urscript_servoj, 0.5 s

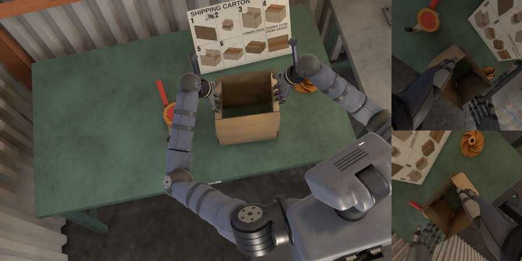R joints 44 12 -39 94 50 -91 142, 565 39 329, 15 90 -40, 13 -42 -90, 31, tips 56 104 74, 28 145 94, 5 156 99, -18 145 97, -40 123 85. L joints 50 33 -37 83 77 -90 110, 587 132 330, -9 -91 -40, -23 -37 90, 31, tips 56 -104 75, 27 -144 97, 4 -155 100, -18 -146 96, -40 -123 85. Torso joints 856. Base. Camera -91 284 1674, 39 1 -92, -26 -96 -12
servoj([0.7737, 0.2088, -0.6725, 1.6475, 0.8745, -1.5966, 2.4733]) # right
rq_move(171) # right
set_thumb([0.056, 0.104, 0.074]) # right
set_index([0.028, 0.145, 0.094]) # right
set_middle([0.005, 0.156, 0.099]) # right
set_ring([-0.018, 0.145, 0.097]) # right
set_little([-0.040, 0.123, 0.085]) # right
servoj([0.8749, 0.5832, -0.6506, 1.4543, 1.3409, -1.5789, 1.9120]) # left
rq_move(173) # left
set_thumb([0.056, -0.104, 0.075]) # left
set_index([0.027, -0.144, 0.097]) # left
set_middle([0.004, -0.155, 0.100]) # left
set_ring([-0.018, -0.146, 0.096]) # left
set_little([-0.040, -0.123, 0.085]) # left
set_torso([0.856])
set_base([0.000, 0.000, 0.0000])

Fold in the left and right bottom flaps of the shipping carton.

servoj([0.7485, 0.1272, -0.7736, 1.4812, 0.7984, -1.4360, 2.4495]) # right
rq_move(178) # right
set_index([0.027, 0.143, 0.097]) # right
set_middle([0.004, 0.152, 0.103]) # right
set_ring([-0.018, 0.144, 0.098]) # right
set_little([-0.040, 0.123, 0.084]) # right
servoj([0.8006, 0.5132, -0.7301, 1.4411, 1.2605, -1.4491, 1.9280]) # left
rq_move(179) # left
set_index([0.027, -0.143, 0.097]) # left
set_middle([0.005, -0.152, 0.104]) # left
set_ring([-0.017, -0.143, 0.100]) # left
set_base([0.000, 0.000, -0.0005])
